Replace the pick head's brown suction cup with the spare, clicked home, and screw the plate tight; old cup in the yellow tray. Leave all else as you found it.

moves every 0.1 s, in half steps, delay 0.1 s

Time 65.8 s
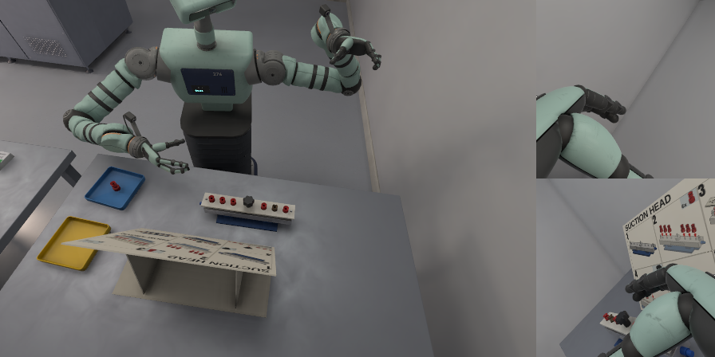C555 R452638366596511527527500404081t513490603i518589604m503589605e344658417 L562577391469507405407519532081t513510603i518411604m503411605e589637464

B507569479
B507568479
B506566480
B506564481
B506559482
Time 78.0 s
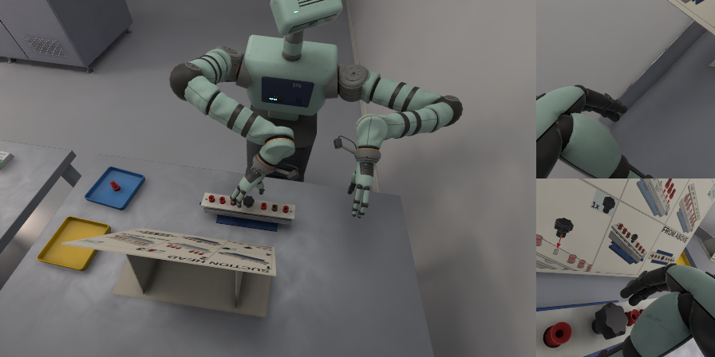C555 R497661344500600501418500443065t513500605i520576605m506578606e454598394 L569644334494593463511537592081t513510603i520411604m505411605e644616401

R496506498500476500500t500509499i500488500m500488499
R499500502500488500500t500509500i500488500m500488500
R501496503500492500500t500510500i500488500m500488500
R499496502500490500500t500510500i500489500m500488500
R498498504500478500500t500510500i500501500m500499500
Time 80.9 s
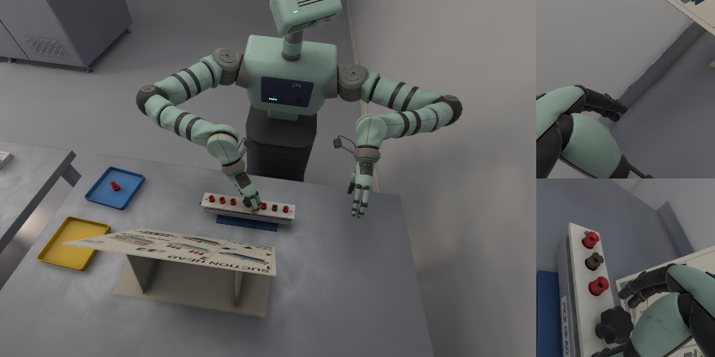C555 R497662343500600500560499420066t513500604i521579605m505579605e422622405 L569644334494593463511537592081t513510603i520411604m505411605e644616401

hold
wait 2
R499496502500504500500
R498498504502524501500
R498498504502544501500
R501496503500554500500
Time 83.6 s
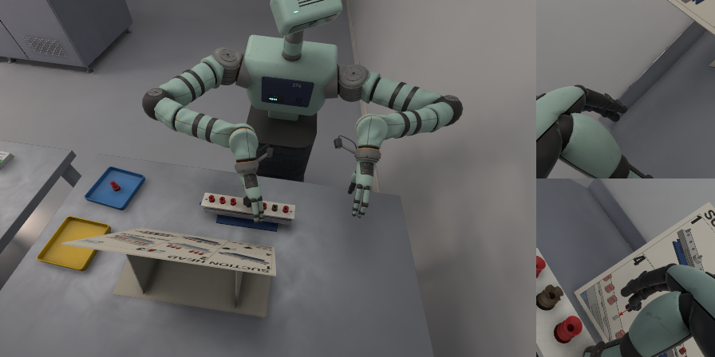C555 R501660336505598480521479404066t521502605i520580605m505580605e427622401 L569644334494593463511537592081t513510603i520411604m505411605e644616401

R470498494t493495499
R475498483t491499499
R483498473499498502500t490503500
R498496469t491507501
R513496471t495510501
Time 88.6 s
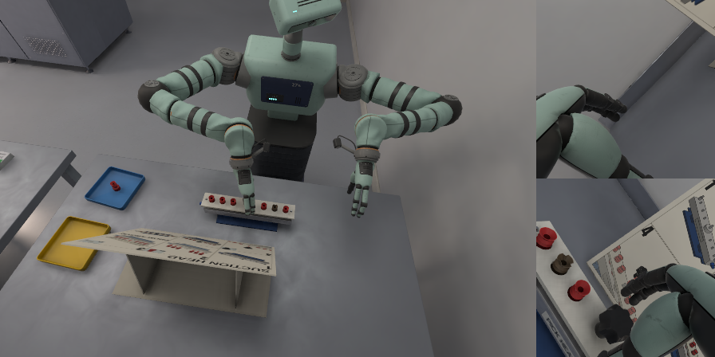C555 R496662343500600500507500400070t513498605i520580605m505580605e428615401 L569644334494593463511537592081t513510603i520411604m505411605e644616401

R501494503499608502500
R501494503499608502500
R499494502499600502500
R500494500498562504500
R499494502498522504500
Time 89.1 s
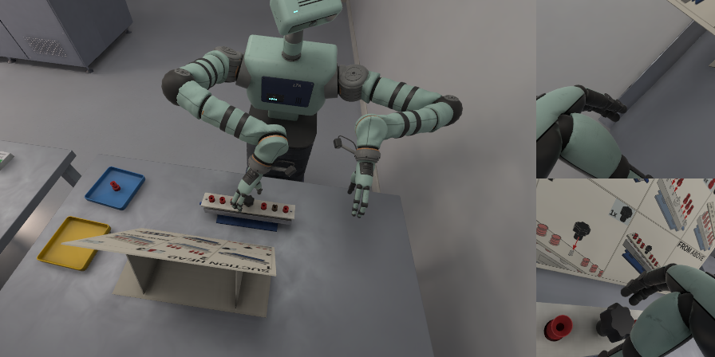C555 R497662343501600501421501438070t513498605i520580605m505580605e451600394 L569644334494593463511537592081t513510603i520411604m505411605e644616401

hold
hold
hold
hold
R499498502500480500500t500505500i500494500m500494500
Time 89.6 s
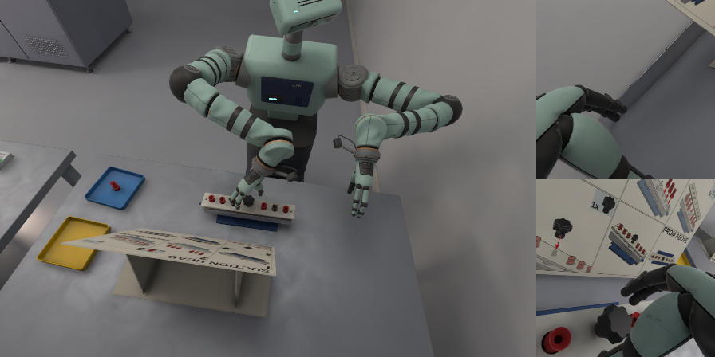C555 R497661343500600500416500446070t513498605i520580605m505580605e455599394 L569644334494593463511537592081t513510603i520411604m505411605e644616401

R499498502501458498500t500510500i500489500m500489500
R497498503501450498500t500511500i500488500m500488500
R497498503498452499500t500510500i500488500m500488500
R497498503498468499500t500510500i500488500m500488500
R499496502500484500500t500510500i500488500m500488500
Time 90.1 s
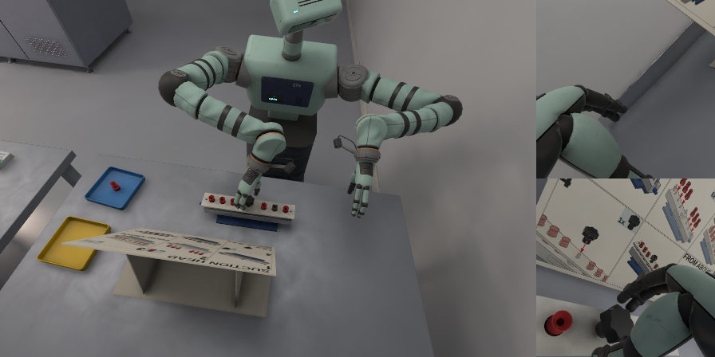C555 R497661343500600500439500421047t513508605i520568605m505568605e445604395 L569644334494593463511537592081t513510603i520411604m505411605e644616401

R501496503500482500500t500510500i500488500m500488500
R499498502500470500500t500510500i500494500m500495500
R498500504501442498500t500511499i500500499m500500499
R500498504501414498500t500505498i499496498m500496498
R498498504501402498500t501513496i498490497m500490496
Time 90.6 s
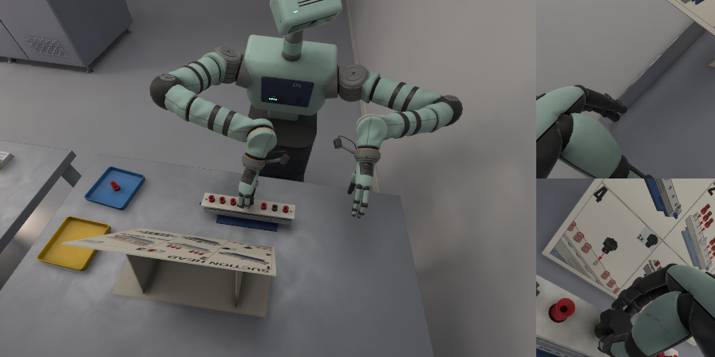C555 R497661343500600501474500403026t513520605i521558606m505559606e433612399 L569644334494593463511537592081t513510603i520411604m505411605e644616401

R498498504500400500500t502520493i498485496m499485495
R500498504498400499500t502521493
R500498504499400497500
R498498504501400498500
R498498504501400498500
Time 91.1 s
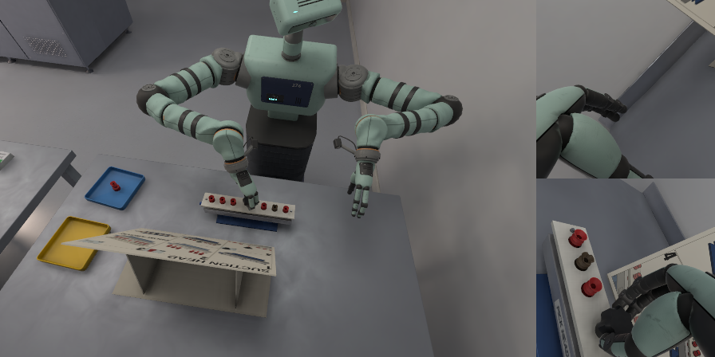C555 R497661343499600500555501417023t513520604i520556605m504557605e423622404 L569644334494593464511537592081t513510603i520411604m505411605e644616401

R499498502501400498500t501521493
R499498502501400498500
R499498502501400498500
R499498502500400500500
R499498502500400500500
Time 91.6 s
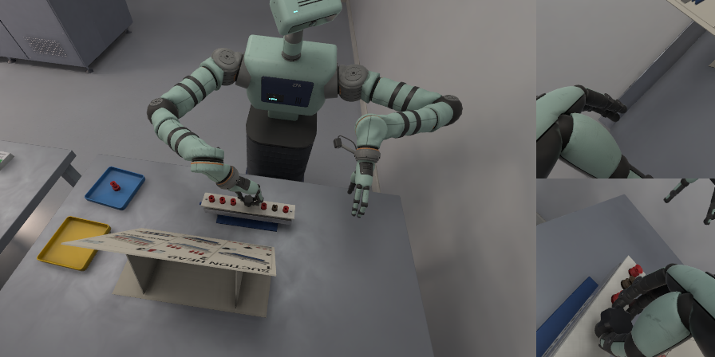C555 R497661343500600500600500496023t514520604i521556605m504556605e430630399 L569644334494593463511537592081t513510603i520411604m505411605e644616401

R499496502500406500500
R501494503499442502500
R500492504499480502500
R498490504
R498490504t499519494i498489497m501491496
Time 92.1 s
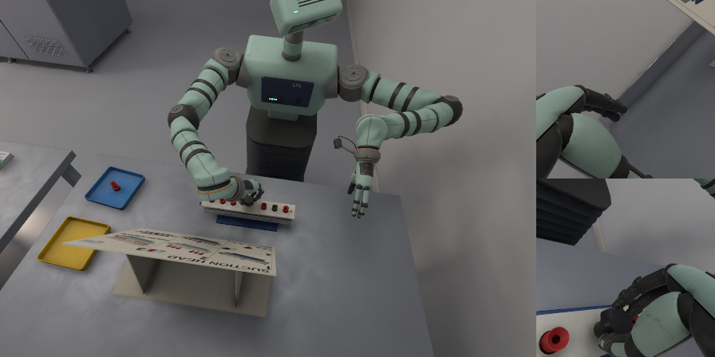C555 R497661343501600500583499556023t514520604i521556605m504556605e446628392 L569645334494593464511537592081t513510603i520411604m505411605e644616401

Rt499515496i498491498m501493497
hold
hold
R498478504t501515496 L479494508499500502500t500498501i500505501m500503500
R497460503500502500500 L457490514498502504500t500492501i500511501m500508500
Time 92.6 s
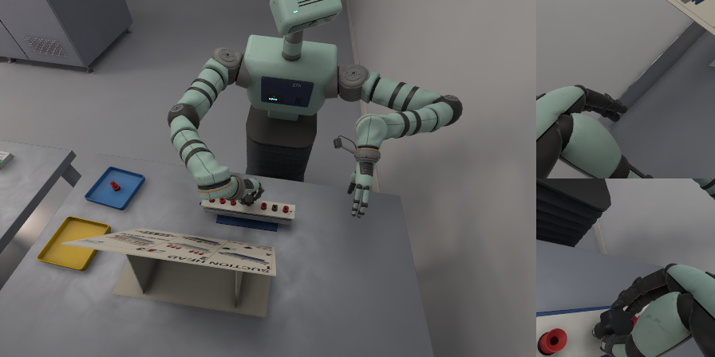C555 R497660343500600500583500556024t512520604i520556605m505557605e446627391 L569644334494593463511537592081t513510603i520411604m505411605e644616401

R483452504494514498500 L432488521499502506500t500488501i500512501m500512500
R470452504490528493500 L415488526499502508500t500488501i500505500m500511500
R454468506486542492500 L400490531499504508500i500503500m500505500
R447486507483552488500t502515496 L393494530501504509500t500501500
R443494506480556487500t503518495i498491497m500491497 L393500532502502510500t500487500i500511500m500508499
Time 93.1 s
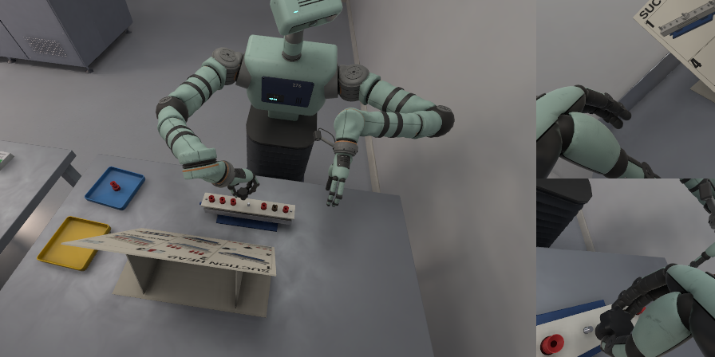C555 R491650343503600493592500539024t511519604i520555605m505556605e435624396 L550643339488592463511538592061t513497606i520423606m505423605e632618390

R444496504480556487500t503520494i498489496m500490496 L393506532502502510500t500503499i500501500m500501500
R446496505481556488500t503522493i498488496m500489496 L395508531502502512500t500502499
R447498506483558488500 L397512532502502512500t500506498
R447498506488558488500e444500565 L404516531502502510500t500495500i500503500m500504500
R446500505491558490500 L415518526502500510500t501477499i499513499m500513498
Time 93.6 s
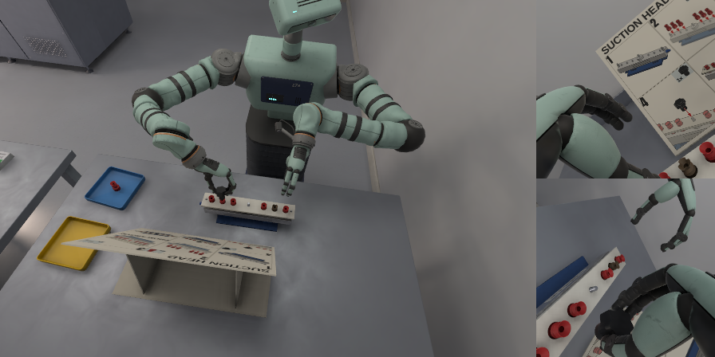C555 R475649343504596471598490481024t512520604i520555605m505556605e409629418 L518646348478591466509537593060t513498605i520425606m505425605e601622375

R446504503496560489500 L434516522503500508500t500497500i500501500m500501500
R447506501500560489500 L453512517502502505500t500506499i500495500m500495500
R449506502504560491500 L476506509
R449508502507560490500 L496500505499500502500
R448510499511558490500
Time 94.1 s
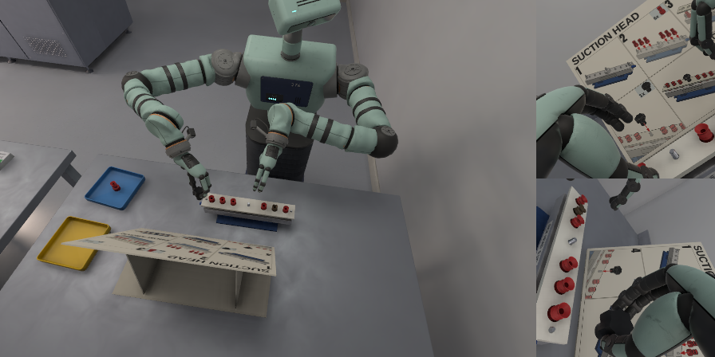C555 R460651343496595470574482435023t512520604i520555605m505556605e402626429 L503649352474591468507535593055t513494605i520426606m505426605e590624373

R448512499516558489500t503519495i498490497m500490497
R448514499518558488500t503521494i498489497m500490496
R448514499520558489500t503522493i498488496m500489496
R449514498520558489500
R451518498518554488500
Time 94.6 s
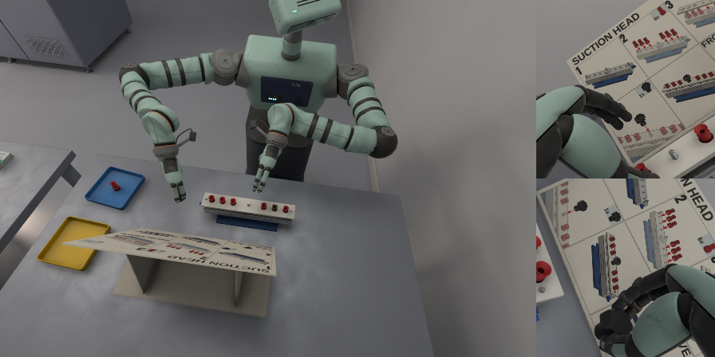C555 R445656343495599487527489404024t512520604i520555605m506556605e400622433 L503649352473591467507536593059t513497604i520425606m505425605e590624373

R461548500515542491500
R475576502509530495500
R488582502505516498500
R497570501
R503550503t502516496i498492498m499492497
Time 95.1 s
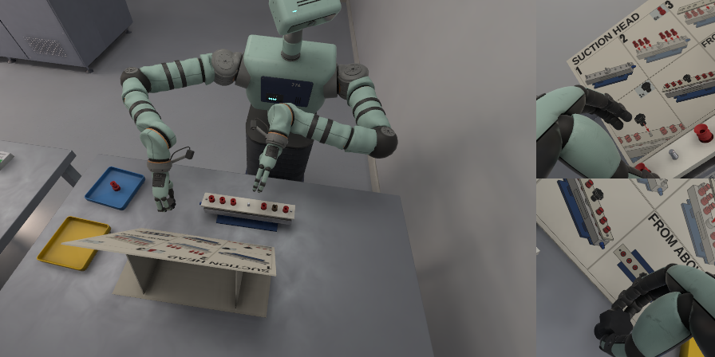C555 R436673343501600500492501400024t512520604i520555605m506556605e401628432 L503649352473591467507536593059t513497604i520425606m505425605e590624373

R503532503
R504514502t503515496
hold
Rt502518495i499490497
Rt502520494i499489496m500491496
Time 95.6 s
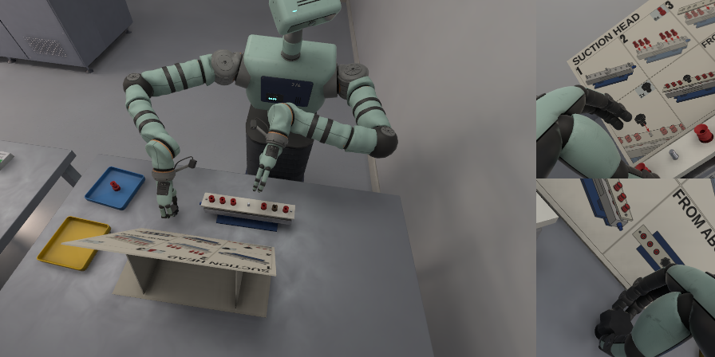C555 R436680343500600500492500400024t513519604i520556605m505556605e401630432 L504649352473591467507536593059t513497604i520425606m505425605e590624373

Rt502523493i498488496m500490496
Ri498488496
L504496502
hold
hold
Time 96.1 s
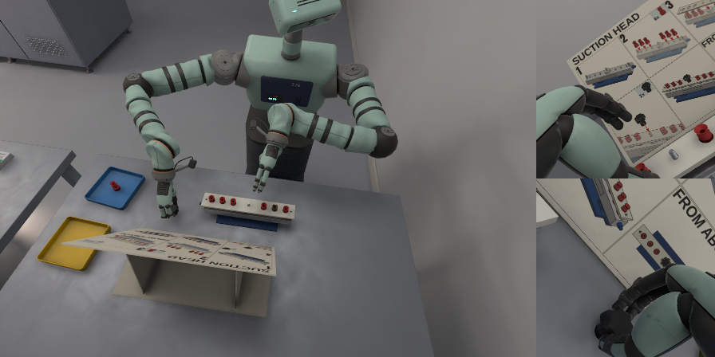C555 R436680343500600500492500400024t513519604i520555605m505556605e401630431 L504649352473591467507536593059t513497604i520425606m505425605e590624373

L504498502
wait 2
Rt501512497i499494498m500495498 L499502497503500497500
Rt501500500i500499500m500499500 L494508493507500494500
Rt500499500i500501500m500501500 L490514489508500491500
Rt500499500i500502500m500502500 L488518486512500488500
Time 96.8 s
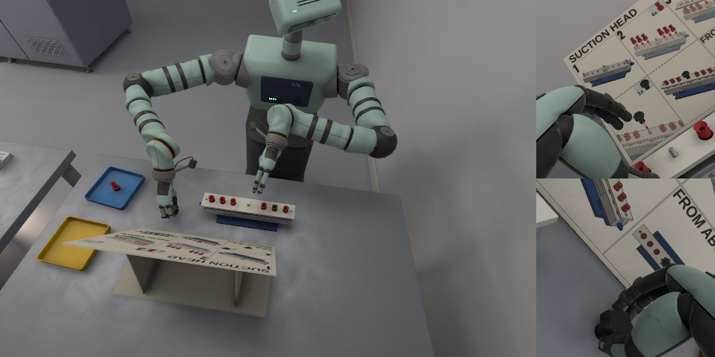C555 R436680343500600500492500400025t513518604i520555605m505556605e401630431 L503651351475592470508533594059t513497604i520425606m505425605e590625373

Rt500499500i500503500m500503500 L486524483515500485500
R501494503t500498500i500503500m500503500 L483528479517500481500
R501476503t500492500i500509500m500509500 L483530479517500481500
R504454502t500488500i500514500m500514500 L483530479519500482500
R507430503t500488500i500515500m501515500 L487528484515498485500
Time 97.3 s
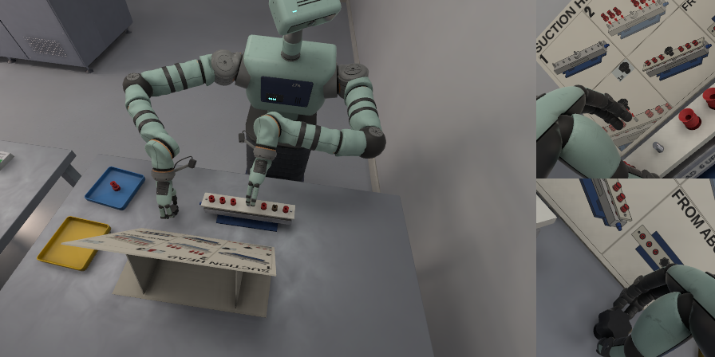C555 R436677343500600500492500400037t513513604i520562605m505563605e401628432 L498660345492599485512515598059t513497604i520425606m505425605e579625374

R515416504499500497500 L493528491513500490500
R548428510497502488500 L498524495509500495500
R583450514494504478500 L501520498507500499500
R599472517495504472500 L502516501504500500500
R597492518497504472500 L502514501504500500500
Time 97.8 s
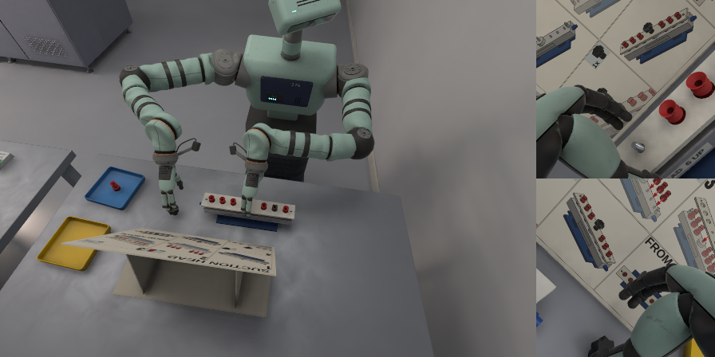C555 R446661345509600497490498401060t513503604i520575605m505575605e401623430 L497667343499600496512504599059t513497604i520425606m505425605e575628374

R574516515496504479500
R546536509497502486500
R524540506
R509532504
R504516502
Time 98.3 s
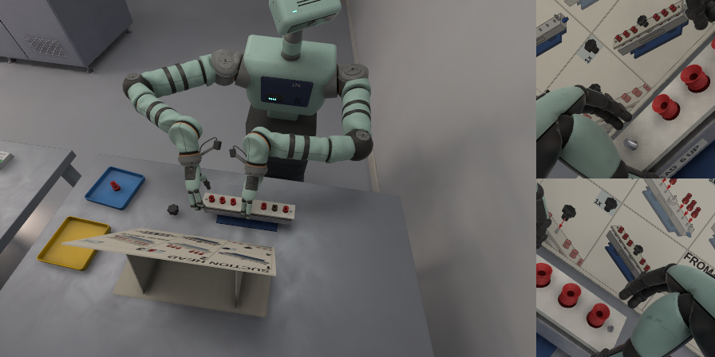C555 R463667347525597495487498401060t513503604i520575605m506575605e403629427 L496669343500600498512502599059t513497604i520425606m505425605e575629374

hold
L504498502
hold
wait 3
R504496502
hold
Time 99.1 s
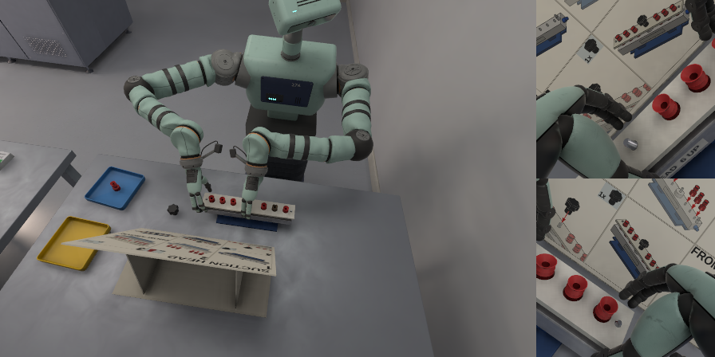C555 R463669347525597495487498401060t513503604i520575605m506575605e403630427 L497669343500600498512502599059t513497604i520425606m505425605e575629374

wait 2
Rt500506500i500495500m500495500 L501496503t500494500i500504500m500505500
R504496502
R504496502500502500500t500506500i500495500m500495500 L503496503t500494500m500505500
Rt500505500i500495500m500495500 Lt500495500i500504500m500505500
Rt500505500i500495500m500495500 Lt500495500i500504500m500505500
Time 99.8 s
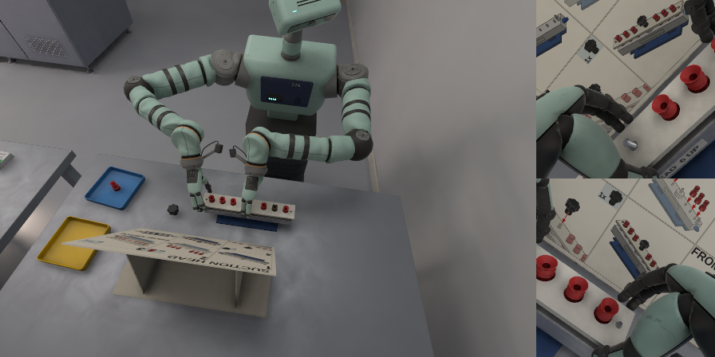C555 R464669347525597495487498401050t513508604i520570605m505571605e403630427 L496669343500600498512502599050t513492604i520428606m505429605e575629374

Rt500505500i500495500m500495500 Li500504500m500505500
Rt500501500i500499500m500499500 Lt500501500i500504500m500499500
Rt500508500i499497500m500497500 Lt500499500i501500500m500501500
Rt501517498i499493499m500494498 Lt500491499i500503499m500504499
Rt501522496i499490499m500491498 Lt501482498i500507499m500508499
Lt501478496i499510499m500510498
Rt501521496i499488499m499489498
Ri499488498 Lt501479496i499511499m500512498
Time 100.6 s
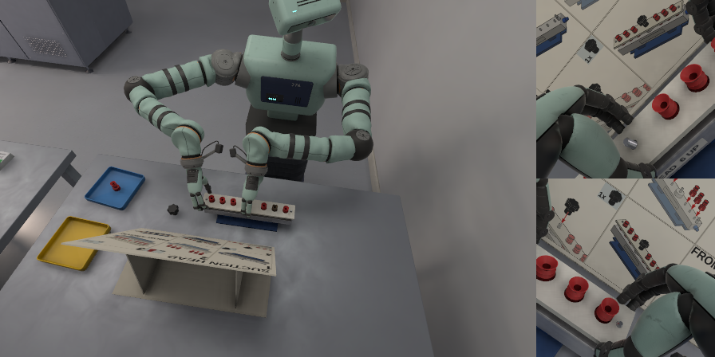C555 R464669347525597495486498401043t513512604i520567605m506567605e403630427 L497669343500600498512502599043t513488604i520432605m506432605e575629374

R502492501 L501492503
R502486501 L501486503t502479496
R503480503 L503480503
R503476503 L504474502
R503472503 L504472502
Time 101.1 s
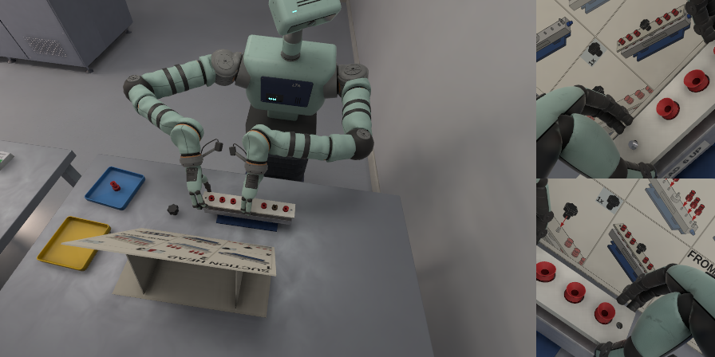C555 R464666347525597494486498401043t513511605i520566605m505566605e403628427 L496666343500600498512502599043t513488604i520433605m506433606e575627374

R502472501 L501470503
R502472501 L501470503
R503472503 L504472502
R503474503 L504474502
R502478501 L503478503
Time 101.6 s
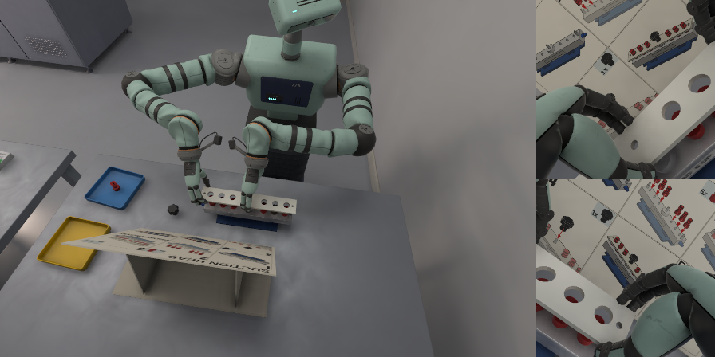C555 R464659347525597494486498401043t513511605i520566605m505566605e403625427 L497659343500600498513502599043t513488604i520433605m506433606e575623374

R502486501 L501486503
hold
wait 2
Rt501511499i500495500m500495499 Lt502471493i499514498m499514496
R503496503t501500500i500499500m500499500 Lt503470491i498515497m499515495
Rt500499500i500501500m500501500 Lt503469491
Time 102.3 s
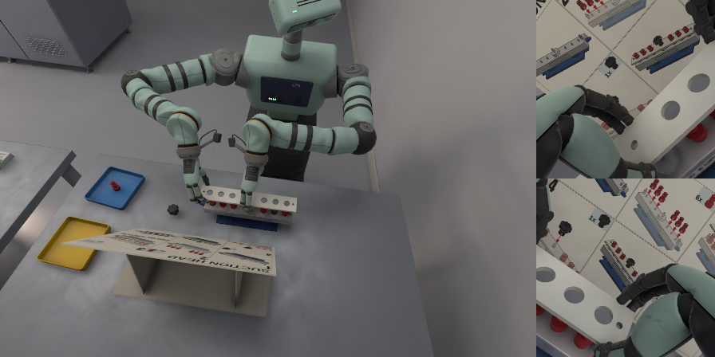C555 R464658347525597495486498401044t513510605i520567605m505567605e404624426 L496658343500600498512502599042t513488604i520433605m506433605e574622374

Rt500499500i500502500m500502500
Rt500499500i500502500m500502500
Rt500498500i500503500m500503500
Rt500495500i500505500m500505500
Rt500496500
Rt500498500
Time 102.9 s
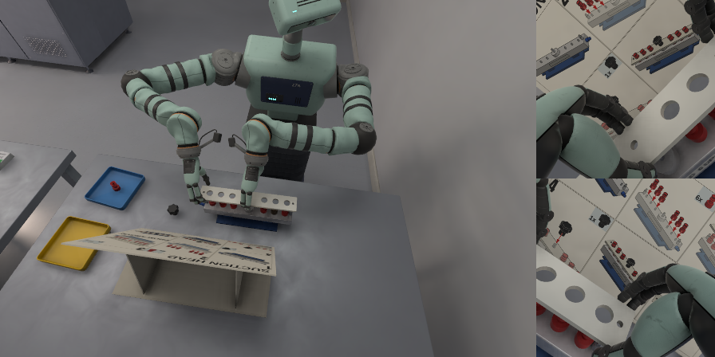C555 R464658347525597495486498401053t513506605i520572605m505572605e404624426 L496658343500600498513502599042t513488604i519433605m505433605e574622374

hold
hold
hold
L513494501
L531490498
L552488496
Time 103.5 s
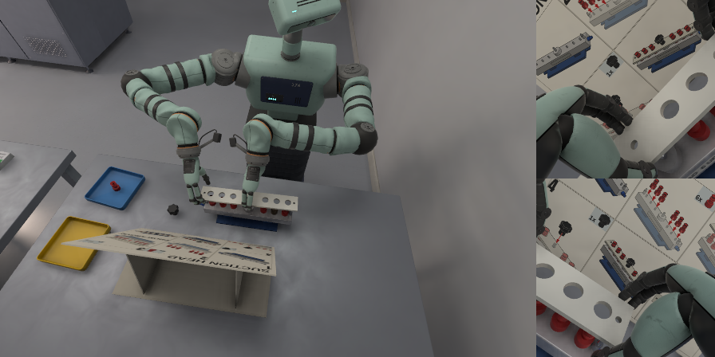C555 R463658347525597495486498401056t513505605i520573605m505573605e404624426 L498657343500600497513503599042t514488604i519433605m505433605e575622374

L570486495498498499500
R517496501497498503500 L586484493496498500500t501470492
R540498498493496506500 L597484492494496499500
R570500495488492508500e528510455 L606488491492494499500
R597500492484488513500 L608492492489492500500
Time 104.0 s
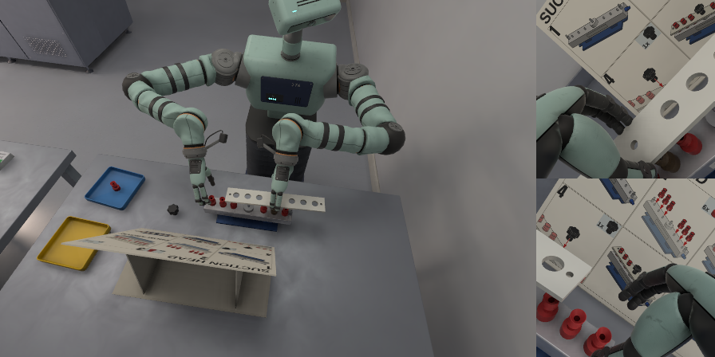C555 R469658347523597492489494401056t513505605i520573605m505573605e405625424 L519655341500600493510507599042t513488605i519433605m505433605e594621374

R615500491480486515500 L607494494489492500500
R625500488478486516500 L607492494487492499500
R627500489478486516500 L605492493487492499500
R626502491478486516500 L605494493487492499500
R612510494480488515500 L605494493487492499500
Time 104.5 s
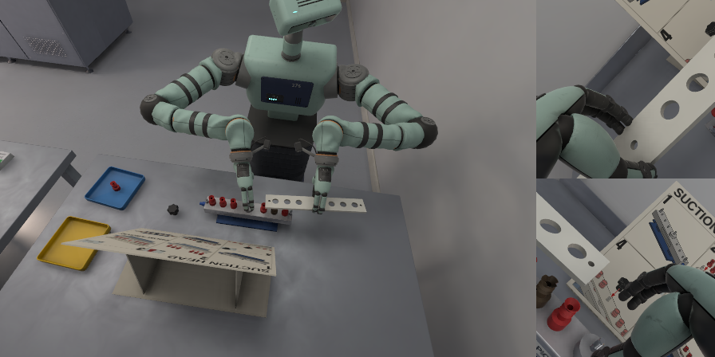C555 R501659342510596476504475403056t513505605i520573605m505574605e423630404 L548654338500598481504519598042t513488605i519433605m505433605e620621382

R587524494484490513500 L605494495487492499500
R554532497491494507500 L603492494487492501500
R522536501495496502500 L601492493487492501500
R501526503 L594492495487492499500
R497512503 L585494495488492497500
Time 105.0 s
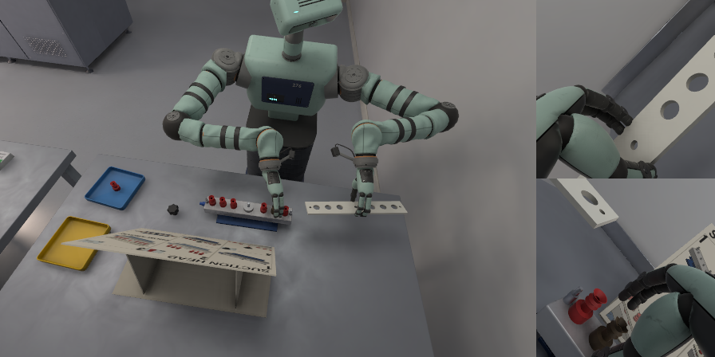C555 R518667341504594466513466407056t513505605i520573605m505574605e439637395 L580653335502595468496532595042t513488605i519433605m505433605e646619403

L571494496490494498500
L557494499494496499500
L537496501496496500500
R497496503
L499496502t501470492i500515498
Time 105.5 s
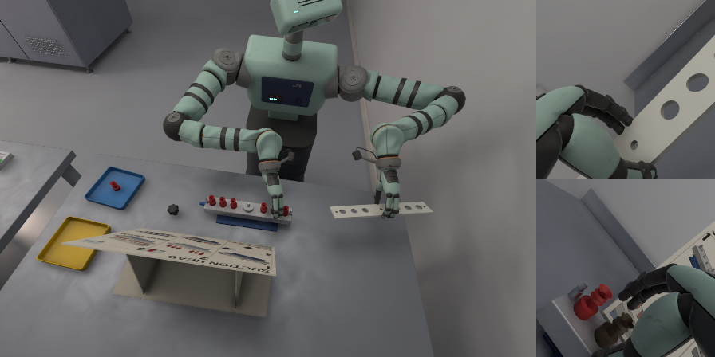C555 R518668341505594466513466407056t513505605i520573605m505574605e439638395 L593652334503593463492537592042t513488605i519433605m505433605e652616414

L497494501
hold
hold
L498496504
R497496503e498492499 L496496505
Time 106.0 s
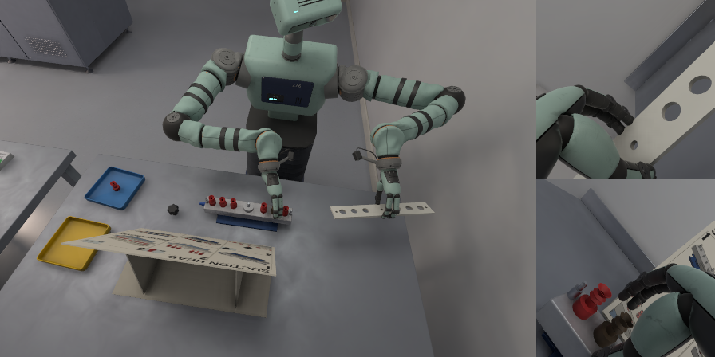C555 R517668341505594466513466407056t513505605i520573605m505574605e439638395 L593652334503593463492537592042t512488604i520433605m506433605e652616414

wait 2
R498498504
hold
Rt500502500i500498500m500497500
Rt500508500i500492500m500492500
R497498501t500512500i500489500m500488500
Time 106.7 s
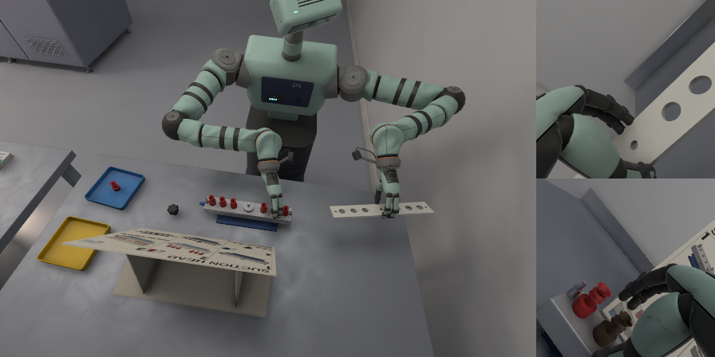C555 R517668341505594466513466407054t513506605i520572605m505572605e439637395 L593652334503593463492537593042t512488604i520433605m506433605e652616414

Rt500511500i500488500m500488500
Rt500511500i500488500m500488500 Lt503469491
Rt500510500i500487500m500488500
R498496504t500510500i500488500m500489500
Rt500510500i500494500m500494500
